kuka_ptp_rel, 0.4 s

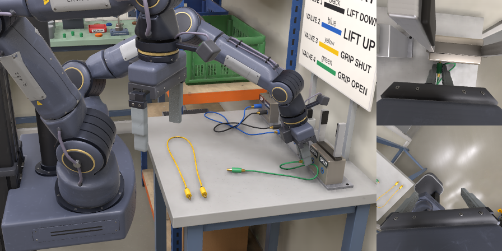R joints 18 -26 -10 97 -22 98 4, 181 -431 330, 0 0 -100, -60 -80 0, 110. L joints -26 69 10 55 -45 56 52, 632 -91 48, 34 0 -94, 0 -100 0, 13. Torso joints 537. Base. Camera 66 -1150 663, 20 89 -41, 98 -22 1

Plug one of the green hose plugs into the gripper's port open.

L: PTP_REL {A1 0.27, A2 1.22, A3 0.21, A4 -2.69, A5 0.38, A6 0.96, A7 -1.46}
L: GRIP(0.0)
SET_base({forward -0.4, left 0.0, turn_left 0.01})
